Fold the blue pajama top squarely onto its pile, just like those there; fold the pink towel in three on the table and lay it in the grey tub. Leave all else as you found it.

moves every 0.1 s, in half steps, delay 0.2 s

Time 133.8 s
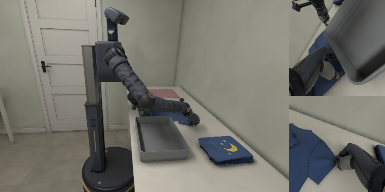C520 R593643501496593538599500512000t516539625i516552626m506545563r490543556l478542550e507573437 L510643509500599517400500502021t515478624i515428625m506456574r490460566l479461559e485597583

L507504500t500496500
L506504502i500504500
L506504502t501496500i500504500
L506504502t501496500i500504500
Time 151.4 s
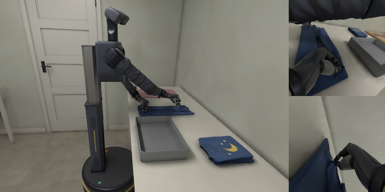C520 R585634567552569450584466542000t509543624i517552626m506545563r490543555l478542551e515578510 L507637539503560420400500496000t513463625i516448626m506455563r490457556l478458551e445591645

R502496494498502499500 L499498492496500499500
R503498495497504500500 L499500492496500499500
L499500494496500499500
R500500500500500500500
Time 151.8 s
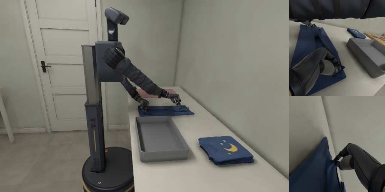C520 R585634566551568448585467540000t509543624i517552626m506545563r490543555l478542551e515578510 L507637537503557418400500496000t513463625i516448626m506455563r490457556l478458551e443592644

hold
hold
Rt507514495i502485494r500500501 Lt506468485i506530484
Rt506504498i500495498m500499503r500500503l500499501 Lt504481492i503516492m500501503r500501502l500500501
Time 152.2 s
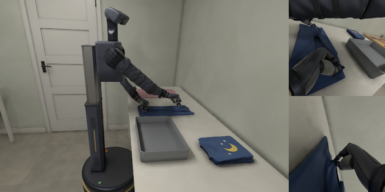C520 R585634566551568447586467540000t509543624i517552626m506545563r490543555l478542551e515578510 L507637537503556417400500496000t513463625i516448626m506455563r490457556l478458551e443592644

Rt506488501i499512501m500500506r500496505l501498505 Lt503503498i500493499m500501506r500503505l501501503
Rt506479501i499518500m500498508r500498506 Lt502516500i498481500m500502509r500501506l501502507
Rt505479500i498521500m500499507l501499507 Lt501518500i497480499m500501506r500501505
Rt501487499i499513499m500500505r500500502 Li498484500m500500502
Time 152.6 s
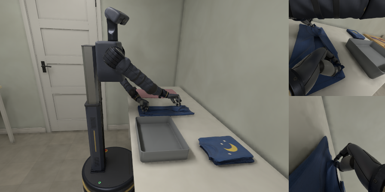C520 R585634566551568447586467540005t514533625i516560626m506544569r490540560l479540555e515578510 L507637537503556417400500496003t515466624i517441625m506457569r490459560l479460555e443592644

Rt500496500m500500502r500500502 Lt500505500i500495500m500500502r500500502l500500502
Ri500501500m500500502r500500502l500500501 Lr500500502
Rm500500501r500500502 Li500502500m500500502r500500502
Rr500500502 Lm500499502r500500502
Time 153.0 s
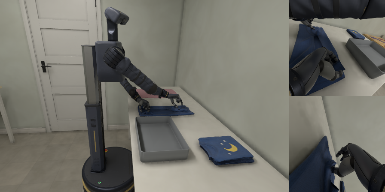C520 R585634566551568447586467540023t515520625i515573625m506543574r490541564l479539560e515578510 L507637537503556417400500496023t515479624i515426625m506457573r490459564l479460559e443592644

R500498500i500499500
L499498502502500501500
R500496500502500501500
L500496503503500500500
R497494500503498502500 L499494504503500500500e515492510
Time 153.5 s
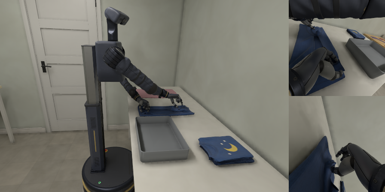C520 R585634566551569448586467540022t515521625i515573625m506543574r490541566l479539560e516578509 L507636537503556417400500496023t515479624i515427625m506456574r490459566l479460559e443592644

R497492500503498502500 L498492506504500501500e517490514
R499488502504498505500 L499490509507500500500e514490515
R498486503505498506500 L499486512510500500500e514486515
R495482504509496509500 L500480514512500501500e519482518
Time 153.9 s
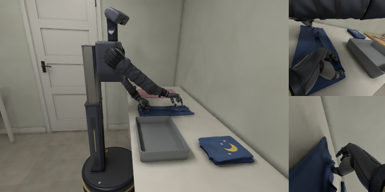C520 R585632566550571450586468540022t515521625i515573625m506543574r490541566l479539560e517578507 L507635539503559420400500496023t515479624i515427625m506456574r490459566l479460559e446590647

R493476503510496510500 L497476518516500501500
R494470505514496512500 L496470519519500501500
R492466504517494514500 L497464522523502502500
R492462504517492517500 L497460525526502501500
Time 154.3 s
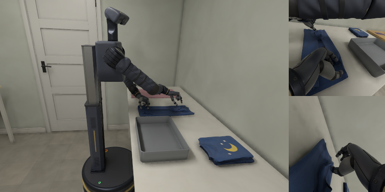C520 R583627567546578457587471540022t515521625i515573625m506543574r490541566l479539560e519577502 L506630543503568427400500496023t515479624i515427625m506456574r490459566l479460559e450586651

R492458504519494518500r500499501 L496458524528500502500
R491456506521494519500 L497456522529500501500
R491456503521494519500 L496456519529500501500
R492458501521494519500 L496458517529500501500
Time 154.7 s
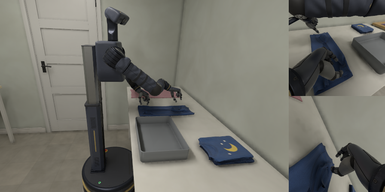C520 R581619569537588471588477541022t515521625i515573625m506543574r490540566l479539560e522575494 L506622549503581442400500496023t515479624i515427625m506456574r490459566l479460559e456582653

R492464501517494517500e513488475 L498464513525500503500e541504487
R494472501514496512500 L499472509520500502500e538504488
R499484502 L499484504
hold
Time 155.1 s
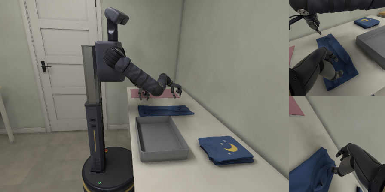C520 R579612570527595484589482542022t515521625i515573625m506543574r490540567l479539560e525573488 L505615552502590457400500496023t515479624i515427625m506456574r490459566l479460559e464583651

hold
hold
Lt501499500i500499500
Lt520489500i500484500m500500509r500501503l500501501
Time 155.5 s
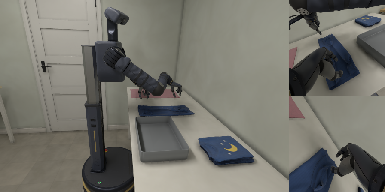C520 R579611570526595485589482542022t515521625i515573625m506543574r490540567l479539560e525573488 L505614553502591459400500496023t515479624i515427625m506456574r490459566l479460559e464583651

Lt544469490i501463494m498482539r499500521l500502508
Lt550450473i505443481m496434549r495468550l495488534
Lt530439459i510452477m498402522r493415541l485449542
Lt502446458m500411487r493399506l480420518
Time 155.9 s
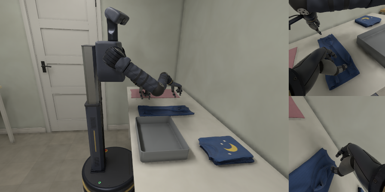C520 R579611570526595485589482542022t515521625i515573625m506543574r490540567l479539560e525573488 L505614553502591458400500496024t559452616i516389620m504437616r489458593l479462572e464583651

Lt486466474i506490491m502452476l485432492
Lt487486490i503493493m501485488l495467483
Lt491495499m501496496r500493493l500490491
R500500497502500501500t500495500i500505500 L502500504500502500500i501496496l501495495
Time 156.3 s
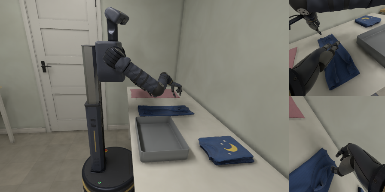C520 R579611570526595485589482542022t515521625i515573625m506543574r490540567l479539560e525573488 L505614553502591458400500496029t560399575i526360601m504348604r482358600l459382590e464583651

R500502493503502502500t500486500i500514500 L510500514503508500500t497498500
R502504487504504505500t500479500i500521500 L519500525504512498500m500499499
R503504485504504505500t500479500i500519500 L524498532504514498500t500499499
R504504483505504503500i500513499 L524498532506516499500t501500499
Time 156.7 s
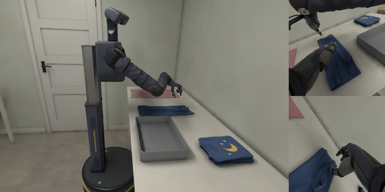C520 R579612569524596486590483540042t515508625i515586626m506543574r490540567l479539560e524574487 L507614555500592460400501501030t556396575i527356597m505347602r482356597l460377585e465579654

R504504481507504505500t500494499 L526500533506518499500
R504506481507504505500i500502500 L529500532506518499500
R504508481507504505500 L530500533506518499500t499500500
R504510481505504506500 L531500532507520497500
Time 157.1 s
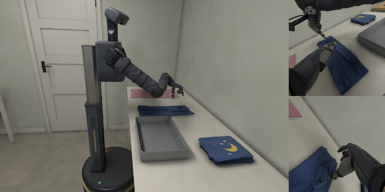C520 R580613565521597490592484537061t515495624i515599625m506543574r490540567l479539560e524575483 L512614562496593464401501514030t556396574i527356597m505346602r482355597l460377585e466570661

R504508481505504506500 L533500530507522497500
R504508481508504506500 L533500530507522497500
R502510480508506506500 L535500530507522497500
R503512478508506506500 L538500526507522497500
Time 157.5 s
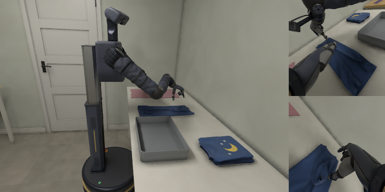C520 R581615561517598494593486533062t515495624i515599625m506543574r490540567l479539560e523576479 L519614569492595469404502529030t555396574i527356597m505346602r482355597l460377585e468561666

R505514479507506507500 L538500526507522497500
R504514481507506507500 L537500524507524497500
R504514481508506506500 L538500522507524497500
R504514481508504506500 L540500520507524497500e530472499
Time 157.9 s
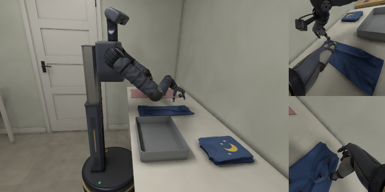C520 R581617557512599499595489528062t515495624i515599625m506543574r490540567l479539560e521578475 L527614575490597476411502545030t555396574i527356597m505346602r482355597l460377585e471555667

R504514481508504506500 L539500517508524499500
R505514479508504506500 L540500516508524499500
R505516479510504507500e494500477 L541502511508524496500
R504518481510502507500 L541502507506524495500
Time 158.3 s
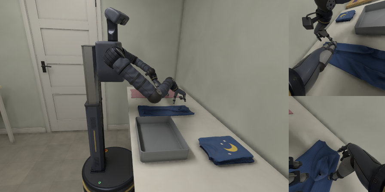C520 R582621553507600505597492525062t515495624i515599625m506543574r490540567l479539560e519579471 L536615579487598484420500561030t555396574i527356597m505346602r482355597l460377585e478550666

R505520479511502505500 L544506504508524496500
R505520479511504505500 L546508498509524494500
R504520481510504507500 L547510492509524494500
R503522482508502506500 L547512489509524494500
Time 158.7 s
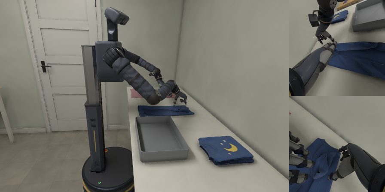C520 R583625549503599513597494522062t515495624i515599625m506543574r490540567l479539560e517580467 L545616580488599491433499574030t555396574i527356597m505346602r482355597l460377585e486549662

R503522485508502506500 L545516488508522496500
R503522485509504504500 L544516487506522495500
R502522487509504504500 L543516484506522495500
R501522491508502506500 L540518484506520495500
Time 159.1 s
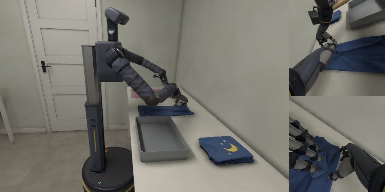C520 R583629546499598519598497520062t515495624i515599625m506543574r490540567l479539560e515582464 L555619578491600499446496584030t555396574i527356597m505346602r482355597l460377585e495551655

R502520494508502506500 L536520486508520496500
R501522496507502505500 L532522488508520496500
R500522497505502503500 L528520488506518495500
R500520500 L524522490506516495500e522504472
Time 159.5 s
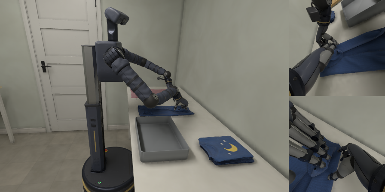C520 R583634545496597525598499518062t515495624i515599625m506543574r490540567l479539560e513583463 L563623575494600505460493591030t555396574i527356597m505346602r482355597l460377585e502553647

R500520500 L519528494504510498500
R500520500 L516532494501506498500
R500520500 L513538495
R499516502 L512534496501500498500
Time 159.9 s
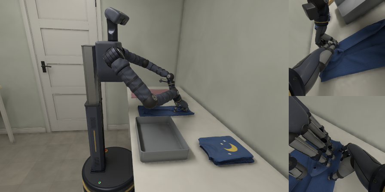C520 R583639544495597526598500517062t515495624i515599625m506543574r490540567l479539560e512585464 L568629573497600508467491594030t555396574i527356597m505346602r482355597l460377585e506556641

R500510500 L504520498
hold
hold
L500500500
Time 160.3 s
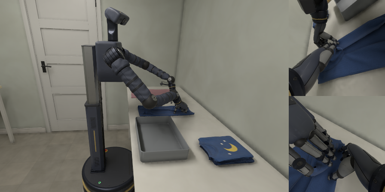C520 R584641545495597526598500517062t515495624i515599625m506543574r490540567l479539560e512585464 L569634573497600509467491594030t555396574i527356597m505346602r482355597l460377585e506558638

hold
hold
R498504499
R498508499
R500510500
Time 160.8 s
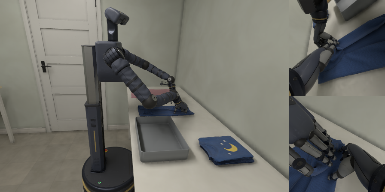C520 R583641545495597526598500517062t515495624i515599625m506543574r490540567l479539560e512585464 L569634573497600509467491594030t555396574i527356597m505346602r482355597l460377585e506558638

R500508500
R500510500
R500510500
R500510500500500500500
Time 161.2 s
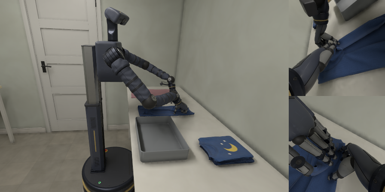C520 R584642545496597526598500517062t515494624i515599625m506543574r490540567l479539560e511586465 L569634573497600509467491594030t555396574i527356597m505346602r482355597l460377585e506558638

hold
hold
R498510499t500501501 L502508501
L501516498
Ri500501500 L501520498
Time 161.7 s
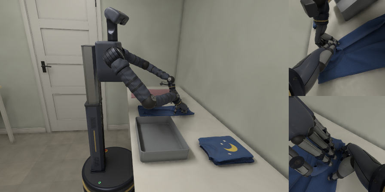C520 R584643545496596526598499517063t515494624i515599626m506543574r490540567l479539560e511586465 L569634573497600509467491594030t555396574i527356597m505346602r482355597l460377585e506559638

L501520498
L502520501
R497510500t500502501i500497501r500500499 L502518501
Rt500508502i500492502m500500498r500500498l500500498 L502518501
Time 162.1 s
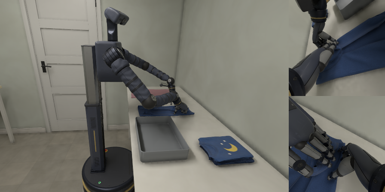C520 R584642545496596526598500517062t515494625i515599626m506543574r490540567l479539560e511586465 L569638572497600509467491594030t555396574i527356597m505346602r482355597l460377585e506561636

Rt500514502i500485502m500500497r500500497 L500518503
Rt500521502i500479502m500500497r500500497l501500497 L498514510
R498510499t500523501i501478501m500500497r500500497 L496510519
Rt499515500i500487500m500500497r500500497l501501498 L496506524
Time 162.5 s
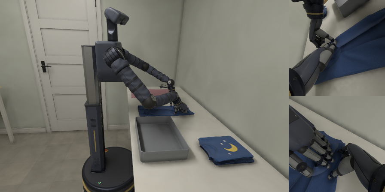C520 R584642545496596526598499517052t516500626i515591627m506543572r490540564l479539558e511586465 L569642573497600509467491594030t555396574i527356597m505346602r482355597l460377585e505563636

Rt499503500i500498500m500500497r500500497l500500498 L497504522
Rt499503499i500495498m500500497r500500497l500500498 L497502522
Rt499509496i500491496m500500497r500500497l500500498 L497500522e492492514
Rt499507497i500494497m500500497l500501498 L496500524e494492515
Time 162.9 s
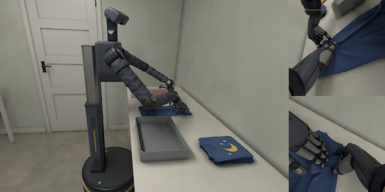C520 R584642545496596526598499518032t517514627i516578628m506543568r491540561l479540555e511586465 L568643578498600509467491594030t555396574i527356597m505346602r482355597l460377585e503563639

Rt498508498i500496499m500501498r499501499 L496500524e491494516
Rm500501500r499502500l500501500 L494502525
Rt498503500m500500503r500502502l500500502 L494500525
Rm500499504r500501503l500499503 L494500525
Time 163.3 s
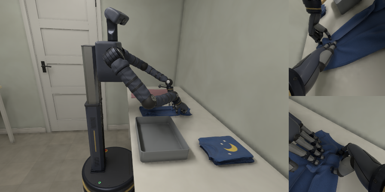C520 R583642545496596526598499517023t517520624i516572625m506544565r490540558l479540553e511586465 L567642583498600509467491594030t555396574i527356597m505346602r482355597l460377585e501562642

R498510499m500499504r500500503 L496500524
Rt499501500m500500503r500499503l501499502 L496502527
Rl501500502 L496502524
Rm500500502r500500502 L494500525
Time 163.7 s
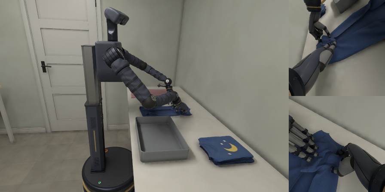C520 R583642545496596526598499517022t516520624i516571625m506543569r490541561l478540556e511586465 L565642588498600509467491594030t555396574i527356597m505346602r482355597l460377585e499562645

Ri499500500m500500502 L494500525
Rr500500501l500500501 L496502524
L497502525
Rm500500501 L497500525
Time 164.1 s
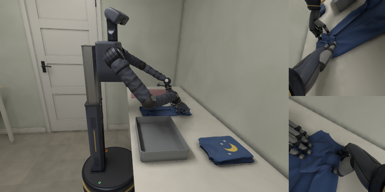C520 R583642545496596526598499517022t516520624i515571625m506543572r490541564l479540557e511586465 L564642593498600508467491594030t555396574i527356597m505346602r482355597l460377585e497561648

Rr500500501 L496500524
L495502521
Rl500500501 L495502521
L498500520
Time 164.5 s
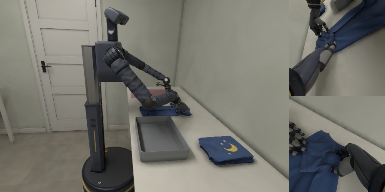C520 R583642545496596526598499518022t516520624i515572625m506543573r490541565l479540558e511586465 L563642599497600509467491594030t555396574i527356597m505346602r482355597l460377585e494561650

L498500520
L496502519
L497502515
L499500509e499492504
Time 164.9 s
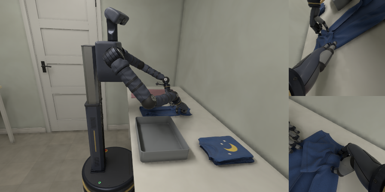C520 R583642545496596526598499518022t516520624i515572625m506543573r490541565l479539559e511586465 L562642603497600509467491594030t555396574i527356597m505346602r482355597l460377585e492561652

hold
hold
hold
Rt499500500
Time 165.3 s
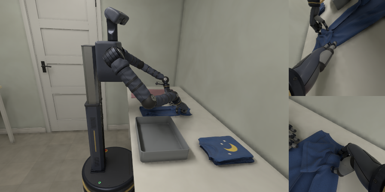C520 R583642545496596526598499518022t516520624i515572625m506543573r490541565l479539559e511586465 L562642605497600509467491594030t555396574i527356597m505346602r482355597l460377585e492560652

R500512497t499494501i500507501m500500501
Rt499481502i500519502r500500501
Rt499475500i500524501m500500501
Rt498475498i500525498
Rt498481496i500518496
